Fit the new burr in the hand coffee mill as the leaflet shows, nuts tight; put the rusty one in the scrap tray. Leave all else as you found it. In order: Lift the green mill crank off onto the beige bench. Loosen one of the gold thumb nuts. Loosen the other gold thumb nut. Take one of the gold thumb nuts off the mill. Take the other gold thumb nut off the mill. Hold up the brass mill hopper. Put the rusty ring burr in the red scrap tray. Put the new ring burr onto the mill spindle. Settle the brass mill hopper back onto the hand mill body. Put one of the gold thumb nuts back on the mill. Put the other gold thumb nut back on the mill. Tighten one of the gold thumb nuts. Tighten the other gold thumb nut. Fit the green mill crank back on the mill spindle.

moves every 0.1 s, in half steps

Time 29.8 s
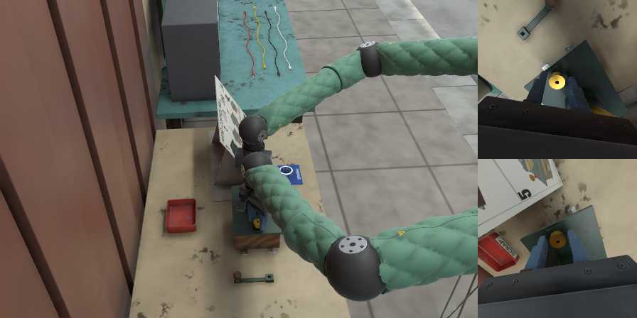C540 R503772547500600500596500473036e607699619 L505772503500600499443501582036e551679390

R502498499500526500500 L504498498502606499500
R502496499 L501496497500566500500
hold
hold
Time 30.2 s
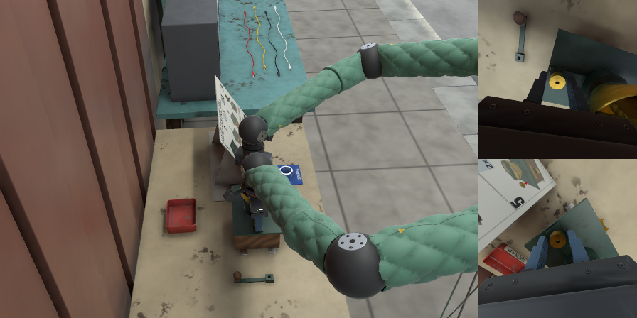C540 R503772547500600500592500462036e607700619 L505772503500600500491500600036e550678390

hold
R504496498503500501481 L504496498500546500500
R503496496503492501500 L504498498500594500500
R501496497500454500500e483490488 L504496498500612500500
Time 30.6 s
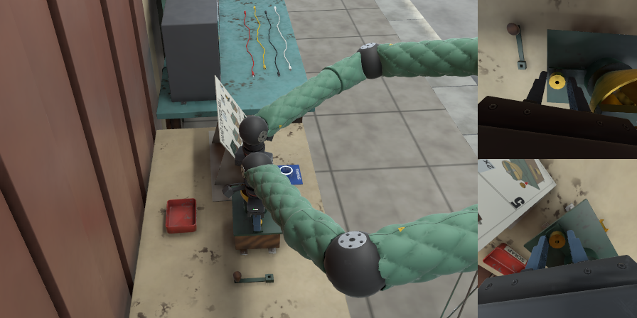C540 R503772547500600501593501464025e607700619 L505772503500600499523501597036e550677391

R502496499500412500500 L503498496500614500500
R502496499500392500500 L501498497502612499500
R502496499500386500491 L502498499502612499500e496496520
R502496499500384500500 L502496499500614500500
